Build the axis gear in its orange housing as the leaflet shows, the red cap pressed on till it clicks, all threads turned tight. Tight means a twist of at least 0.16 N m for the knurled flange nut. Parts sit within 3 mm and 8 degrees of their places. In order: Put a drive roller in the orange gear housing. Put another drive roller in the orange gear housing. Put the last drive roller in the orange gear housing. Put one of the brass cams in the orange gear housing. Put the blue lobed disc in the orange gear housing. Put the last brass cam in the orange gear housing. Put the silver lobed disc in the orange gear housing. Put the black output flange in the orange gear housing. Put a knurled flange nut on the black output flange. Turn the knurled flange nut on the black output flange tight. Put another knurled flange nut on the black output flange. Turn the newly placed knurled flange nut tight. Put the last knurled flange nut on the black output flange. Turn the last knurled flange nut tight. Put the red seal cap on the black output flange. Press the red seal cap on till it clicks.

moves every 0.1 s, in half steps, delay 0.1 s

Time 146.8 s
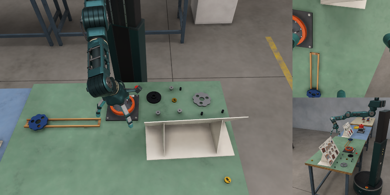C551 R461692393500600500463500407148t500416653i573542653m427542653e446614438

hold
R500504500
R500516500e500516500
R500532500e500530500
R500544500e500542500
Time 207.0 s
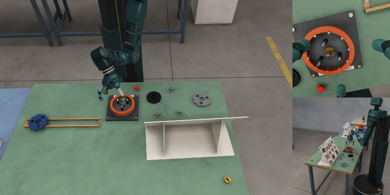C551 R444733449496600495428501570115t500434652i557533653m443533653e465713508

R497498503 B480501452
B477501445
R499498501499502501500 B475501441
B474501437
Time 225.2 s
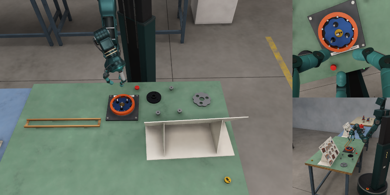C551 R452712457500600494436504576044t500470653i527515652m474515652e441709512

B455502450
B452502447
B449503443
B446503439
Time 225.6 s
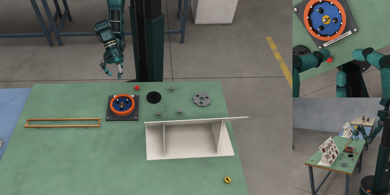C551 R449712472499600495448504585044t500470653i527515652m474515652e447709529

B444503437
B442504435
B440504431
B437504430
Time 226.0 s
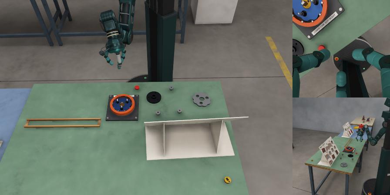C551 R449712492498600495466504594044t500470653i527515652m474515652e457709547

B435505428
B434505425
B432505425
R499500499 B430505423
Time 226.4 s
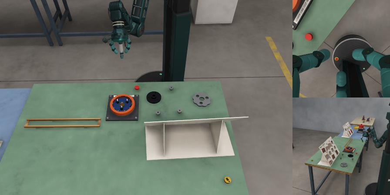C551 R454712514497600495487504599044t500470653i527515652m474515652e474709566

B429506420
B428506419
B426506419
B426506418
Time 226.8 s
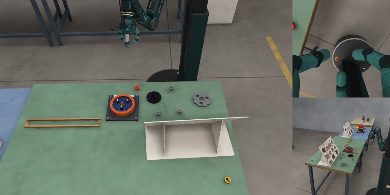C551 R464712536496600496512504599044t500470653i527515652m474515652e497709581

B426506416
R500500497 B425507416
B424507415
B424507416
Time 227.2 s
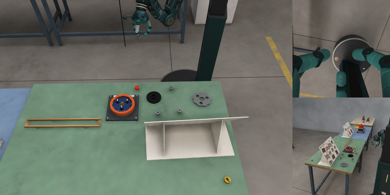C551 R481712556495600497537504593044t500470653i527515652m474515652e525709591

B423507416
B424507417
B424507417
B425506418
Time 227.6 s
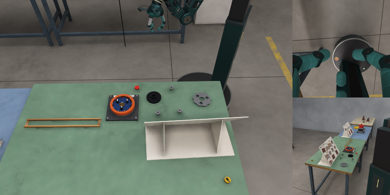C551 R504712570494600499560504580044t500470653i527515652m474515652e555709593

B426506418
B427506418
B427506420
B428506422
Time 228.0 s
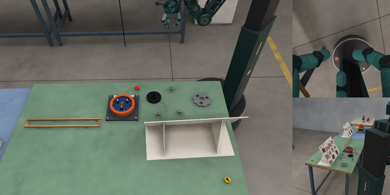C551 R528712579494600500578504562044t500470653i527515652m474515652e583709588

B430506424
B432505426
B433505429
B435505429
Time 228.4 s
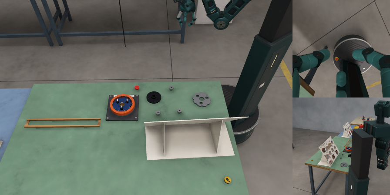C551 R553712581494600502591504541044t500470653i527515652m474515652e609709576

B437505431
B439504435
B440504438
B443504440
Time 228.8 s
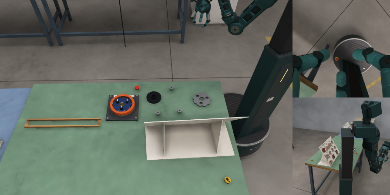C551 R575712578495600503598504519044t500470653i527515652m474515652e628709561

B446503442
B448503446
B450503448
R499500499 B453502451
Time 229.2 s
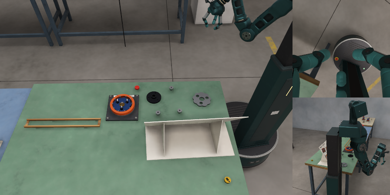C551 R593712571496600504600504500044t500470653i527515652m474515652e642709544

B456502455
B459501458
B462501461
B465501464
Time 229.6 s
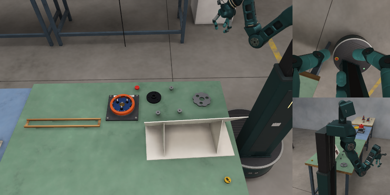C551 R606712562496600504599504485044t500470653i527515652m474515652e651709528

B469501467
B472501471
B475500474
B478500478
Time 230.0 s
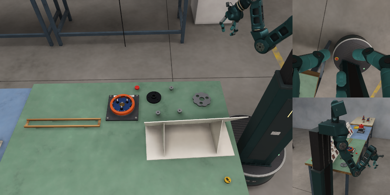C551 R615712555497600505596504474044t500470653i527515652m474515652e655709517

R499500501 B482500481
B485500484
R499502501 B489500487
B492500490
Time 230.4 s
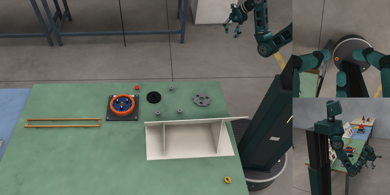C551 R619712550497600505595504468044t500470653i527515652m474515652e657709509

B496500493
B498500498
B498500506
B495500517
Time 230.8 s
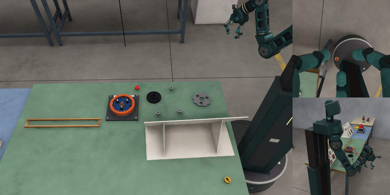C551 R620712549497600505594504467044t500470653i527515652m474515652e657709507

B493500528
R499498496 B490499539
R497498497 B487499548
B485499556
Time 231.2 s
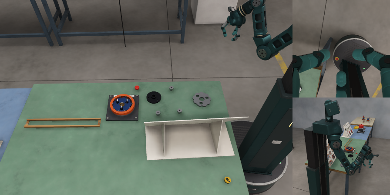C551 R612712542497600505596504474044t500470653i527515652m474515652e653709503

R499500499 B483499563
B481499569
B480498575
R500498497 B479498580
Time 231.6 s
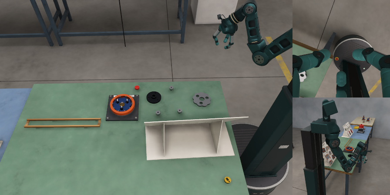C551 R597712522496600504600504492044t500470653i527515652m474515652e644709492

B478498581
B478498582
B478498582
B478498581
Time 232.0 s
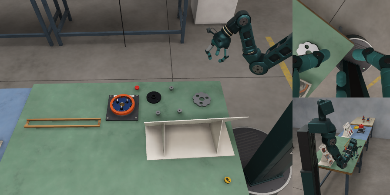C551 R582712493495600503599504516044t500470653i527515652m474515652e635709474

B479498578
B480498573
B482498567
B483498560
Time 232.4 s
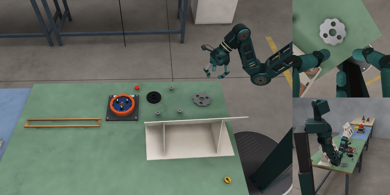C551 R575712461495600502592504538044t500470653i527515652m474515652e631709456

B485499553
B488499544
R500500503 B490499536
B493499526
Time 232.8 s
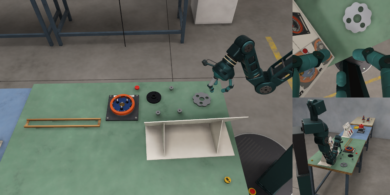C551 R575712439494600501585504553044t500470653i527515652m474515652e631709443

B496499516
R501500504
hold
hold
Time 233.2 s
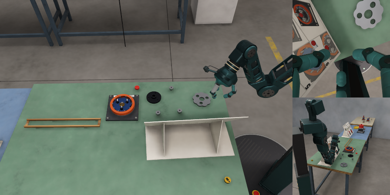C551 R575712432494600501582504558044t500470653i527515652m474515652e631709439

hold
hold
R487486482501484507500
R472470463504466516500
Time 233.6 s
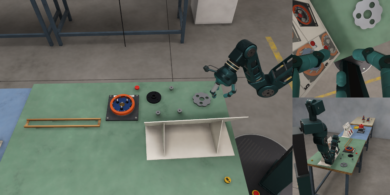C551 R575712432494600501582504558044t500470653i527515652m474515652e631709439

R456454445507448524500
R447442428510434532500
R442432420514426540500
R442430420517424542500
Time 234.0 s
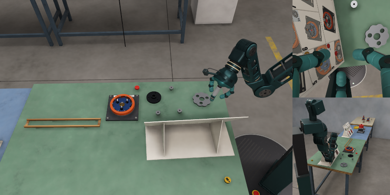C551 R566703421477597501554512583044t500470653i527515652m474515652e624705435

R442432422520426545500
R442436422524428549500
R445440422527432552500
R447446422530436555500
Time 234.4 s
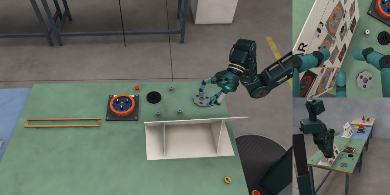C551 R553688403447584494497505600044t500470653i527515652m474515652e614698428

R450454425533438555500
R456462425536442555500
R463474427538446552500
R469488429541450549500
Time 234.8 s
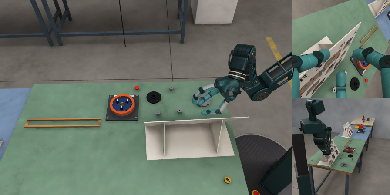C551 R541677386422560481457472586044t500470653i527515652m474515652e611694421

R476496434543454545500
R483502435544456541500
R488510438547458538500
R493516439550458535500
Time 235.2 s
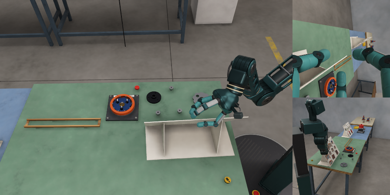C551 R535675371415540467448433553044t500470653i527515652m474515652e612693413

R496520442551460531500
R501524445552462527500
R507530448552462524500
R511536449555460521500
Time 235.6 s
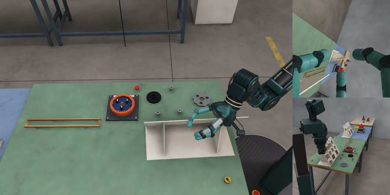C551 R534679358417535456458410507044t500470653i527515652m474515652e614692406

R520544452557458517500
R527556456558458512500
R534570463562456508500
R542580469565452503500
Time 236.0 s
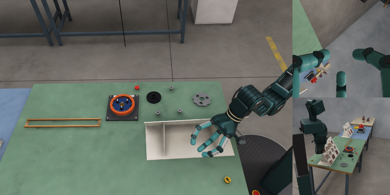C551 R539690347428545448476412458044t500470653i527515652m474515652e617691399

R555590476568446497500
R564600484569442490500
R575606495573438483500
R585608505576434474500
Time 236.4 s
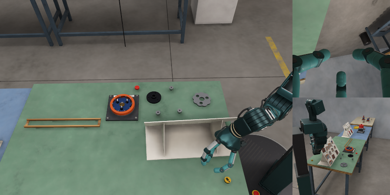C551 R550710342449572452501445416044t500470653i527515652m474515652e623691394

R595602518576428466500
R596592525573428460500
R572582512556436466500
R542572494535448479500
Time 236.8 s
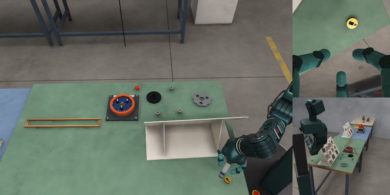C551 R571733346488598485543492410044t500470653i527515652m474515652e628690388

R518556490517470489500
R506540494504488496500
R501522499
hold
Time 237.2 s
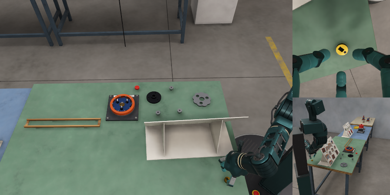C551 R577746346501600501564500423044t500470653i527515652m474515652e629688384

R500500500
hold
R500502500
R500516500
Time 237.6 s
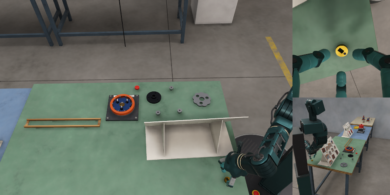C551 R577747346500600500564500423044t500470653i527515652m474515652e629688384

R503532500
R501538499
R501536499
R501530499
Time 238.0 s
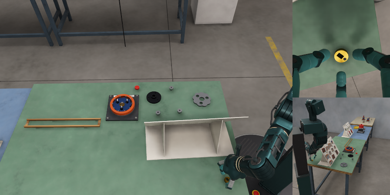C551 R578754346500600500564500423044t500470653i527515652m474515652e629688384

R500524500
R500512500
hold
hold
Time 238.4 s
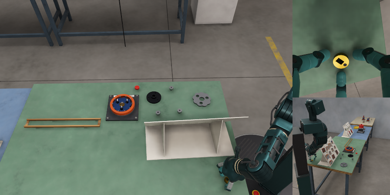C551 R578758345500600500564500423044t500470653i527515652m474515652e628686383

R500502500500502500500t500505500i496498500m504498500
hold
R501502501500500500500t500505500
Rt500505500i496498500m504498500
Rt500505500i496498500m504498500
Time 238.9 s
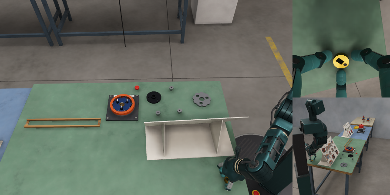C551 R578758345500600500563500423036t500474653i524514652m477513652e628687383

R500502500t500505500i496498500m504498500
Rt500505500i496498500m504498500
Rt500505500i496498500m504498500
Rt500501500i496498500m502499500
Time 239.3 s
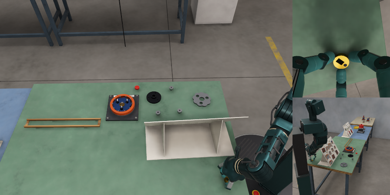C551 R578757346500600500563500423027t500479653i520511652m481511652e628687383

Ri498499500m499500500
Rt500505498i496498498m505497498
Rt500508497i492496496m509495496
Rt500510496i491495495m511494495
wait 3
R500498500
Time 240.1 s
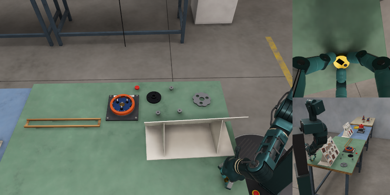C551 R578758346500600500563500423023t500481652i517510652m482510652e628687383

R500488500e500488500
R500474500e500472500
R500460500e500460500
R501452501e501460501
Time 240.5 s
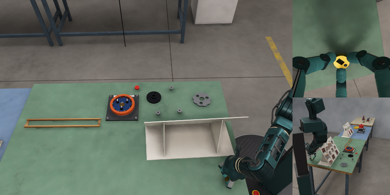C551 R578754345500600500563500423023t500481652i517510652m482510652e628684383

R500446500e501462501
R500454500e501462501
R500460500e500460500
R500462500e500458500
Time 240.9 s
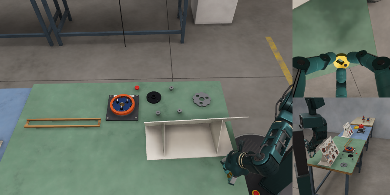C551 R578743346500600500563500423023t500481652i517510652m482510652e628675383

R500460500e500460500
R500460500e500460500
R501460501e500460500
R500460500e500458500
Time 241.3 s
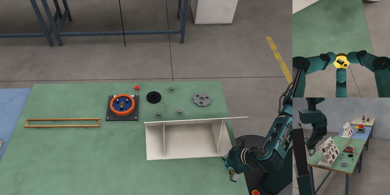C551 R578735345500600500563500423023t500481652i517510652m482510652e628667383

R500460500e500460500
R500460500e500462500
R501462501e500462500
R501468501e499458499
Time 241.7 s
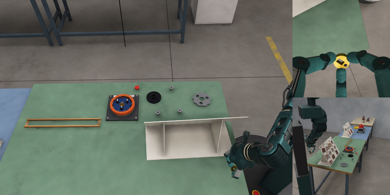C551 R578726345500600500563500423023t500481652i517510652m482510652e628658383

R500478500e497462497
Re499480499
hold
hold
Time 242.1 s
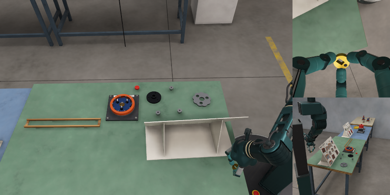C551 R578722345500600500563500423023t500481652i517510652m482510652e628651383

hold
R523500497500498500500
R551500494500496500500
R581500495500494500500
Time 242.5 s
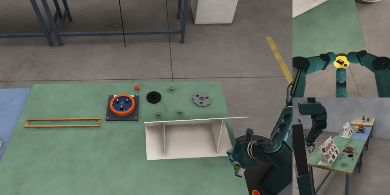C551 R581722345500600500564500423023t500481652i517510652m482510652e630652384

R600498501500492500500
R608500519500488500500
R602500542500486500500
R587500563497490500500t500508497m510493495
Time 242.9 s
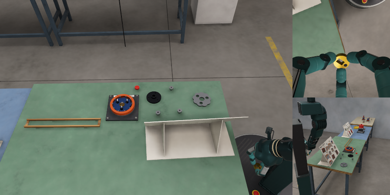C551 R602722347499600500570500428023t500481652i517510652m482510652e644665391

R568502576493494501500
R551502582490496504500
R540502588489500506500
R529502602
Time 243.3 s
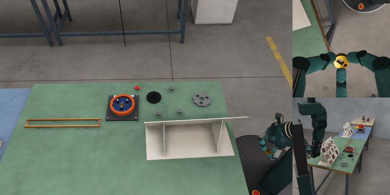C551 R616722364496600494573498432023t500481653i517510652m482510652e657678411

R519500620500504500500
R508498640510506496500
R496498651517510491500m510493495
R475500639513522493500m510493495
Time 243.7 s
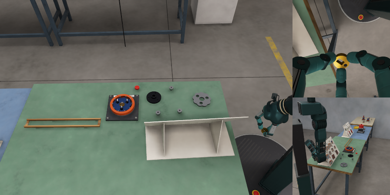C551 R619722392497600496570499429023t500481653i517510652m482510652e667682433

R455500622506538497500i492496497m510493495
R451500615504550499500m510493495
R458502616503558500500m510493495
R472502619501560501500i491496496m509493495
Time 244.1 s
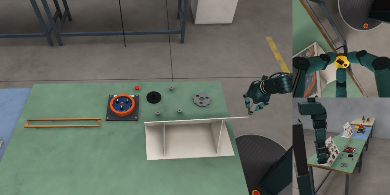C551 R611722419500600499546499411023t500481653i518510652m482510652e672682438

R485500623503560500500i491496496m509493495
R489500622503558500500i491496496m509493495
R486500616503556500500i491496496m509493495
R464500605503546500500i491496496m509493495
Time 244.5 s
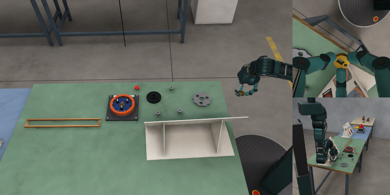C551 R607722445500600499504499400023t500481653i517510652m483510652e672682436

R438504594503530500500i491496496m509493495
R418518591503506500500i491496496m509493495
R410534588503484500500i491496496m509493495
R414540578503472500500i491496496m509493495
